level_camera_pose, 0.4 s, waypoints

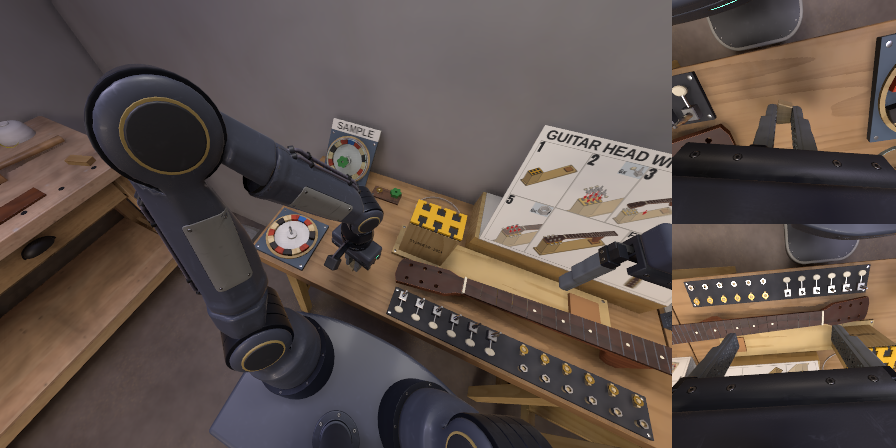R 382 326 104, 0 100 0, -90 0 44, 110. L 46 576 277, 1 100 -1, -74 1 68, 17. Base. Camera 649, 0 82 57, 100 0 0
R596581276500600500410500544110 L511644319501600499426501568017 B500500500

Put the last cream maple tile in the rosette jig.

R595581276500600500410500544110 L490645336500600500415500552000
